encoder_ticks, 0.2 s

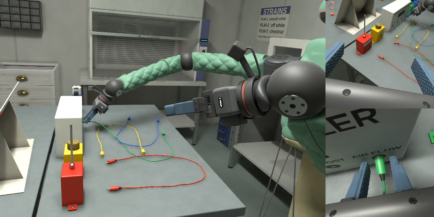R joints 75 84 -89 92 -118 42 41, 776 -799 60, 60 -22 -77, -33 -94 0, 33. L joints 53 19 -22 98 -95 79 -32, 861 25 363, 20 -91 -37, -98 -19 -7, 110. Torso joints 665. Camera 1222 410 512, -58 -77 -28, -81 58 7
2896,3009,1038,3092,701,2524,2517,33,2654,2262,1800,3157,963,2942,1682,110,665

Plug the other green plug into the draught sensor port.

2902,3026,1048,3121,697,2545,2529,36,2654,2262,1800,3158,963,2942,1682,110,665
